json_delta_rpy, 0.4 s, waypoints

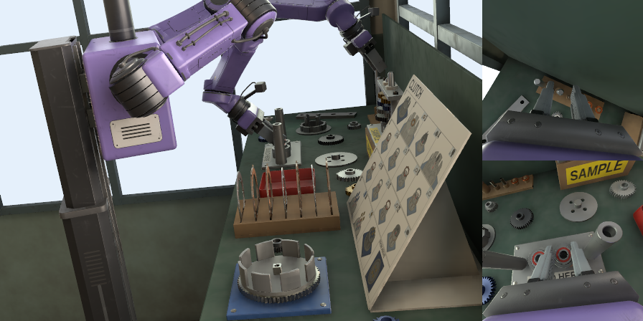R 407 41 873, 68 -18 -71, -26 -97 -1, 34. L 765 220 994, 53 0 -85, 0 -100 0, 35. Base. Camera 84 -1526 1341, 13 94 -30, 98 -17 -13

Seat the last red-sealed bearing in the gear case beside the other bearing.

{"right": {"position": {"x": 1.4, "y": -1.1, "z": 1.5}, "rotation": {"roll": 0.4, "pitch": 2.0, "yaw": -0.1}, "grip": 0.46}, "left": {"position": {"x": 0.6, "y": -0.3, "z": -0.3}}}
